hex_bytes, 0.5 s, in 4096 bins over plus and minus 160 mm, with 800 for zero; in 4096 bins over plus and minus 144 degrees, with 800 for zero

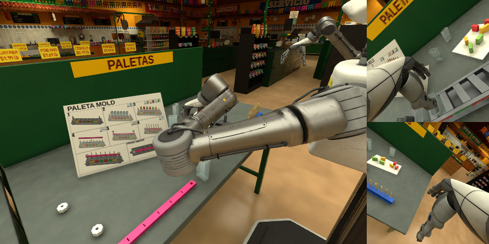R 676 174 1166, 0 100 0, -74 0 67, 104, tips 9 -10 133, 25 112 135, 7 113 135, -11 113 131. L 44 386 767, -2 100 0, 75 2 -66, 65, tips 12 -11 134, 26 -91 135, 7 -92 136, -11 -44 71. Base. Camera 1328, -1 44 90, 100 1 0

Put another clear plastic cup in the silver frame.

7E38108138008008000008008008008008008008008008008008008008177F48037FE7FF8005F6800800800800800800800800800800800800D153F6803
